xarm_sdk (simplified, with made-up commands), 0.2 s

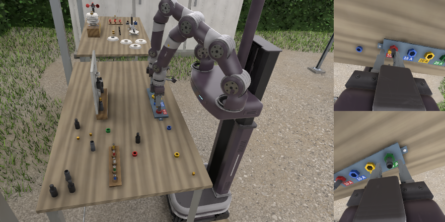R 316 -352 72, 0 0 -100, -26 -96 0, 47. L 336 -92 100, 1 -1 -100, 0 -100 1, 28. Base. Camera 563 939 815, -22 -78 -59, -97 21 8
right.set_servo_cartesian([316.0, -352.2, 72.1, -180.0, -0.1, -15.2])
right.set_gripper_position(425)
left.set_servo_cartesian([336.1, -91.8, 100.1, 179.5, -0.5, 0.0])
left.set_gripper_position(252)
base.move(0.0, 0.0, 0.0)

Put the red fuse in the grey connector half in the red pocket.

right.set_servo_cartesian([316.1, -352.0, 87.1, -180.0, -0.1, -10.3])
left.set_servo_cartesian([368.2, -55.2, 104.6, 179.7, -0.5, 0.0])
left.set_gripper_position(338)
base.move(-0.1, 0.1, 0.0)
